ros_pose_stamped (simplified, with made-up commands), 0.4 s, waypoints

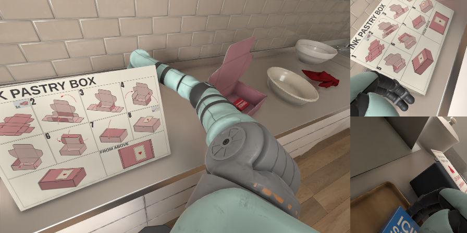R 546 -387 20, 1 1 -100, 40 91 1, 51, tips 13 7 105, 18 71 106, 3 71 105. L 348 166 183, 0 -1 -100, -50 87 0, 42, tips 12 -12 105, 17 -67 105, 3 -67 105. Base. Head -55 42. Camera 97 -69 498, 35 -61 -71, -82 -57 9
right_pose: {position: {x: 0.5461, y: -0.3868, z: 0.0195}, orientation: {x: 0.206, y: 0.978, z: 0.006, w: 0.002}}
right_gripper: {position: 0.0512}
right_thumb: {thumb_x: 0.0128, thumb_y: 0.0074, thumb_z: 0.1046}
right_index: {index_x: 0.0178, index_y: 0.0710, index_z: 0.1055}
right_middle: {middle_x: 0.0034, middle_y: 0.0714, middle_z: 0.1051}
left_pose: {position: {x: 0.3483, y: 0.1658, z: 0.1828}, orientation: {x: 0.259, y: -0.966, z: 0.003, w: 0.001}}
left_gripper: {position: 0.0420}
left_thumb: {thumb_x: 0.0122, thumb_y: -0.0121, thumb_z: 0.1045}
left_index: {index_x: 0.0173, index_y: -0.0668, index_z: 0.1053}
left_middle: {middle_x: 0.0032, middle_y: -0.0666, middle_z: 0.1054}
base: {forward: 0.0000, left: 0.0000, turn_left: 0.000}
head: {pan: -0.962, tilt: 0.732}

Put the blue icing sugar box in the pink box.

right_pose: {position: {x: 0.5218, y: -0.3957, z: 0.0939}, orientation: {x: 0.206, y: 0.978, z: 0.006, w: 0.002}}
right_gripper: {position: 0.0362}
right_thumb: {thumb_x: 0.0136, thumb_y: 0.0185, thumb_z: 0.1037}
right_index: {index_x: 0.0177, index_y: 0.0641, index_z: 0.1049}
right_middle: {middle_x: 0.0034, middle_y: 0.0674, middle_z: 0.1045}
left_pose: {position: {x: 0.3483, y: 0.1659, z: 0.1828}, orientation: {x: 0.259, y: -0.966, z: 0.003, w: 0.001}}
left_gripper: {position: 0.0423}
left_thumb: {thumb_x: 0.0124, thumb_y: -0.0119, thumb_z: 0.1045}
left_index: {index_x: 0.0173, index_y: -0.0670, index_z: 0.1053}
left_middle: {middle_x: 0.0032, middle_y: -0.0668, middle_z: 0.1055}
base: {forward: 0.0001, left: 0.0000, turn_left: 0.000}
